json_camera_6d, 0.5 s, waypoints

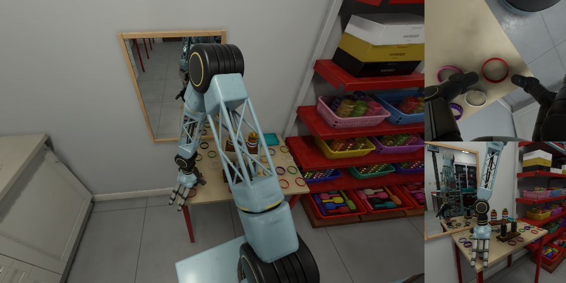R -119 268 1032, 0 72 69, -57 57 -59, 58, tips 0 -42 165, 30 125 157, 0 39 168, -30 125 157. Base. Camera 956, 0 -71 -71
{"arm": {"position": [-0.119, 0.268, 1.032], "rotation": [0.823, 0.397, -0.406, -0.568, 0.569, -0.594], "gripper": 0.058, "thumb": [0.000, -0.042, 0.165], "index": [0.030, 0.125, 0.157], "middle": [0.000, 0.039, 0.168], "ring": [-0.030, 0.125, 0.157]}, "base": [0.000, 0.000, 0.000]}

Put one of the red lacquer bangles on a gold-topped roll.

{"arm": {"position": [-0.120, 0.287, 1.050], "rotation": [0.823, 0.398, -0.405, -0.568, 0.570, -0.594], "gripper": 0.058, "thumb": [0.000, -0.042, 0.165], "index": [0.030, 0.125, 0.157], "middle": [0.000, 0.040, 0.168], "ring": [-0.030, 0.125, 0.157]}, "base": [0.000, 0.000, 0.000]}
